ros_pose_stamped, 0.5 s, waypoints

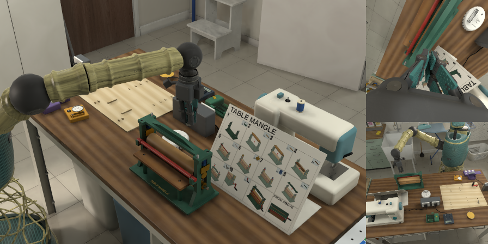R 877 -352 319, 0 0 -100, 64 76 0, 4. Base. Camera 640 -1637 1204, 14 81 -57, 98 -17 -1
pose: {position: {x: 0.8766, y: -0.3524, z: 0.3187}, orientation: {x: -0.343, y: -0.939, z: -0.001, w: 0.003}}
gripper: {position: 0.0042}
base: {forward: 0.0000, left: 0.0000, turn_left: 0.000}

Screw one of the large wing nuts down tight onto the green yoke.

pose: {position: {x: 0.8779, y: -0.3487, z: 0.3185}, orientation: {x: -0.343, y: -0.939, z: 0.001, w: 0.003}}
gripper: {position: 0.0000}
base: {forward: 0.0001, left: 0.0000, turn_left: -0.043}
